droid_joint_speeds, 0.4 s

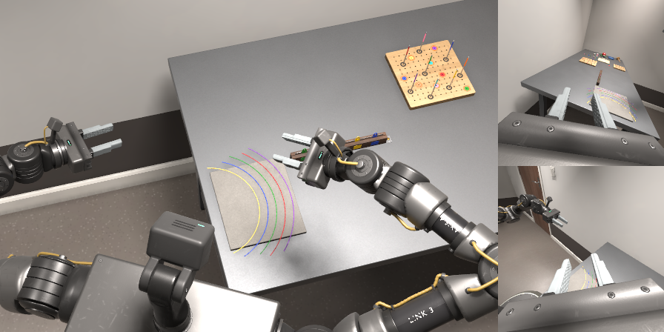R joints 132 53 -114 127 -17 12 -87, 474 -100 1191, 29 86 -43, 94 -16 31, 38. L joints 5 57 17 130 -51 2 -103, 493 314 1029, 69 -69 -21, -71 -70 0, 40. Torso joints 669. Base. Camera -308 -214 2483, 48 12 -87, 26 -96 2

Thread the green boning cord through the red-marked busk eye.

[-0.25, -0.09, -0.18, -0.86, -0.11, 1.20, -0.61, 0.77, 1.00, -0.11, -1.01, -0.54, -0.42, 0.27, -0.46, 0.63, 0.000, 0.000, 0.000, 0.000]
